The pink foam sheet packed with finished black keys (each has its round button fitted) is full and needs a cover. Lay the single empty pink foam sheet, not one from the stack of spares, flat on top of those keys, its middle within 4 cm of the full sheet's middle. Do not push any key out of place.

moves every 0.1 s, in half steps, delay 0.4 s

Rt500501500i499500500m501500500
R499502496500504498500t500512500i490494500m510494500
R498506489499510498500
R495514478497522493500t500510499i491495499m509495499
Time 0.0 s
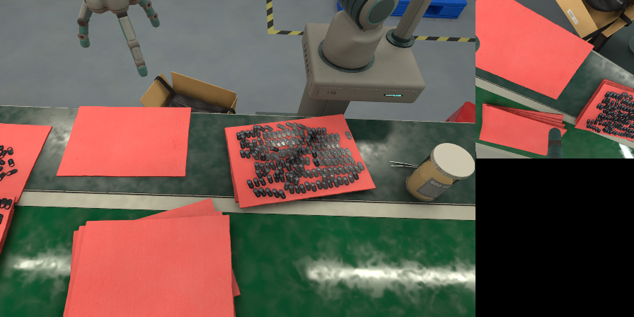C557 R435626415500600500600500499185t500394679i591553679m409553679e539538433

R489518467498534491500t500507499i491495499m509495499
R486528456497546487500t500506500i490494500m510494500
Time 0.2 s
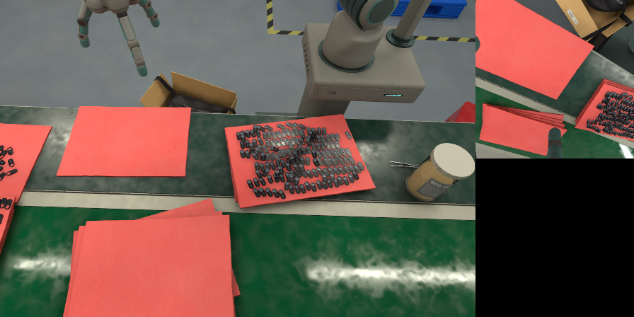C557 R435626415500600500600500498184t500398679i588551679m412551679e539538433

R484532445495556485500t500506500i490494500m510494500
R483538441496560483500t500506500i489494500m511494500
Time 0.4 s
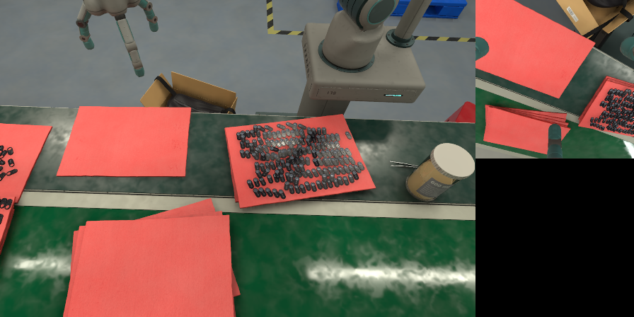C557 R435627412503600499599497490167t500407679i581547679m419547679e537540432

R483536441495560485500t500507500i490494500m510494500
R483536441495562485500t500508500i490494500m510494500
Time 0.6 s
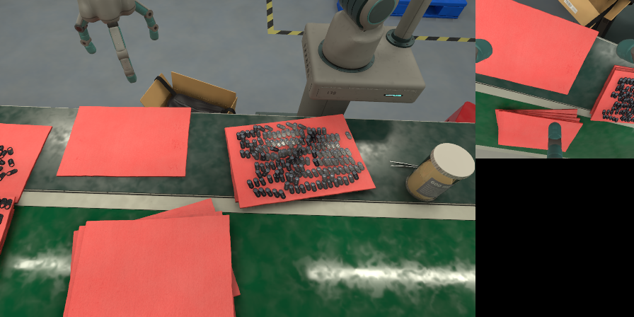C557 R434630409506600498597494478158t500410679i576544679m424544679e535541431

R483536441495562485500t500509500i491495500m509495500
R483536442493562484500t500509500i496497500m504497500
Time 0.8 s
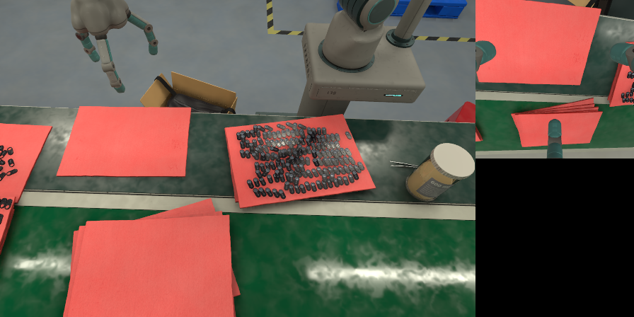C557 R432634401513599494586486451143t500415679i569540679m431540679e527550427

R483536442493562484500t500509500i497498500m503498500
R483536441494562482500t500509500i498499500m502499500
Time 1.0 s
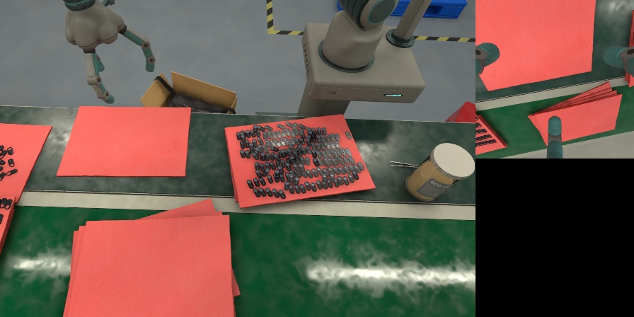C557 R430638394517598490571481433130t500420679i562536679m438536679e522556424

R485536441494560482500t500499500i496498500m504498500
R485534443495560485500t500507499i486492498m514492498
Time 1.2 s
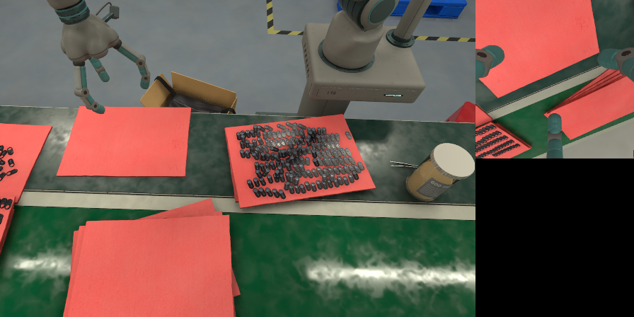C557 R429642389519597485557477421121t500424679i558534679m442534679e520559423

R485536441495562485500t500504500i496498500m504498500
R485538441493562484500t500513499i490494499m510494499
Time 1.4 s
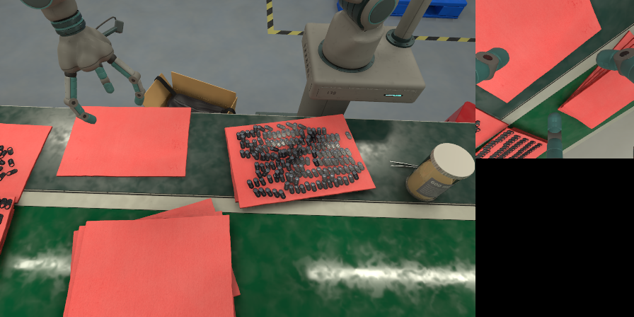C557 R427647380521595477529472409114t500431679i557533679m443533679e515567420

R485538441493562484500t500500501i508504501m492504501
R484540447495558486500
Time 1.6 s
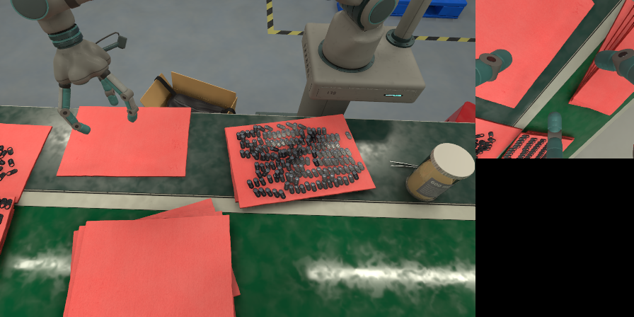C557 R425651373521593471505469405108t500431679i553530679m447530679e513572419

R484544453497552487500
R484544463496546489500t500498500i503502500m497502500
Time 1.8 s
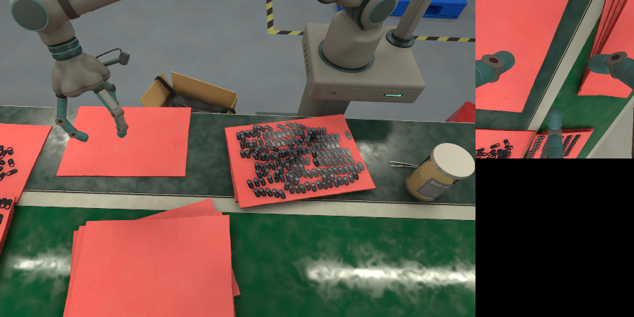C557 R423655366520591465481468407097t500438678i549528678m451528678e512575418

R487542470496538491500m499501500
R488542474497532493500
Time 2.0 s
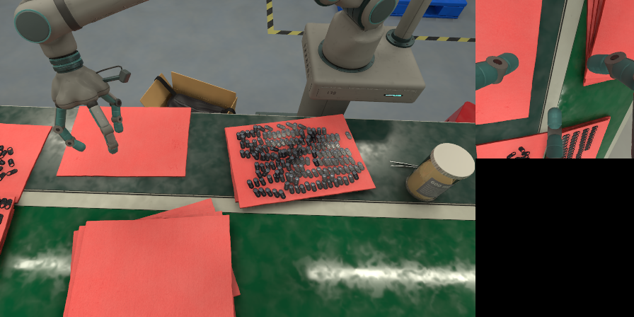C557 R421659360516590459458469415104t500437679i553530679m447530679e511577417

R488546474497532493500
R485550476497532493500
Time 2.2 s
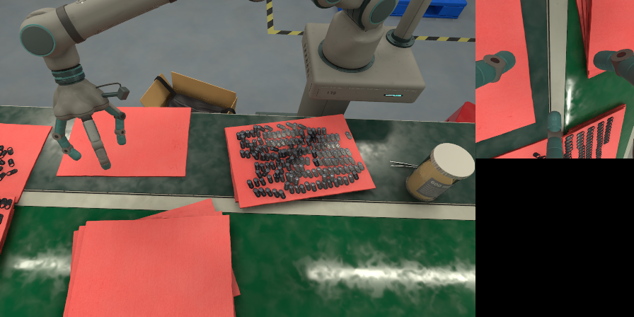C557 R420664355513589456442471424109t500436679i556532679m444532679e511580415

R485552478497532493500
R488546483497526493500
